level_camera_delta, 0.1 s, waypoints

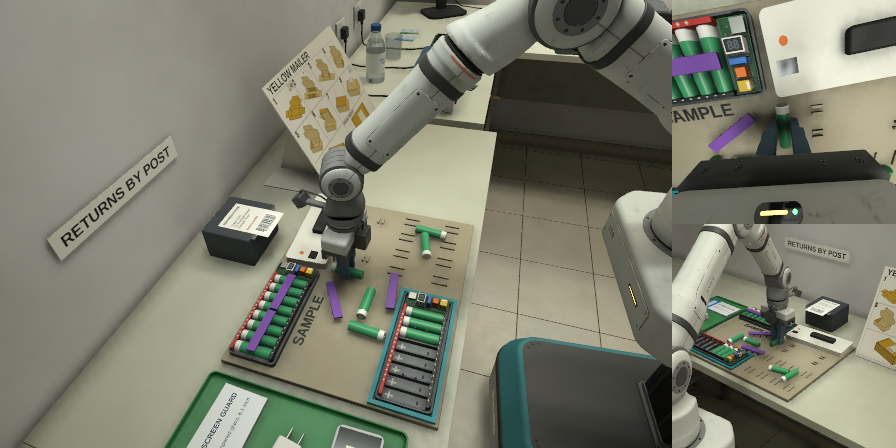R -9 629 577, 0 100 0, 38 0 92, 17. Base. Camera 1408, -3 66 75, 100 5 0

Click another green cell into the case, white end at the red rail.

R504494498500500500493 B500500500
